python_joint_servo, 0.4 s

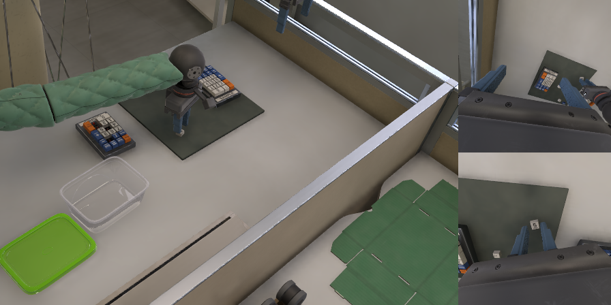R joints 58 32 -72 104 -116 96 56, 724 -55 42, 0 0 -100, 18 -98 0, 25. L joints 85 47 -79 98 88 -97 50, 820 258 286, 0 0 -100, 0 -100 0, 110. Torso joints 662. Camera 1389 -928 1088, -35 61 -72, 78 61 13
right.servo_j([1.020, 0.557, -1.258, 1.813, -2.031, 1.670, 0.977])
right.gripper.move(0.025)
left.servo_j([1.492, 0.824, -1.384, 1.710, 1.527, -1.701, 0.878])
left.gripper.move(0.110)
torso.move(0.662)

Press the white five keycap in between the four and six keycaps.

right.servo_j([1.009, 0.556, -1.268, 1.801, -2.043, 1.654, 0.962])
left.servo_j([1.491, 0.824, -1.384, 1.710, 1.527, -1.701, 0.878])
